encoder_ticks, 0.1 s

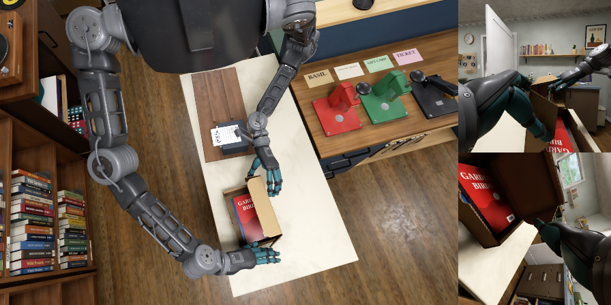R joints 57 12 -73 49 102 -41 -102, 656 23 131, 47 18 -86, -25 97 6, 28, tips 55 104 75, 26 139 102, 4 153 102, -18 145 97. L joints -27 26 -34 119 -81 -40 128, 400 117 163, 71 -36 -60, -70 -47 -54, 96, tips 15 13 123, 21 -106 124, 4 -106 125, -13 -107 122. Torso joints 638. Camera 583 -8 1065, -34 4 -94, 18 98 -2
2696,2185,1217,2608,3213,1577,887,28,55,104,75,26,139,102,4,153,102,-18,145,97,1741,2345,1661,3401,1126,1590,3501,96,15,13,123,21,-106,124,4,-106,125,-13,-107,122,638

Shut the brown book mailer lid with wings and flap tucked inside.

2676,2212,1226,2643,3218,1581,876,28,55,104,75,27,144,97,4,153,102,-17,145,98,1761,2304,1646,3383,1132,1563,3411,96,16,11,123,21,-106,124,4,-106,125,-13,-107,122,638
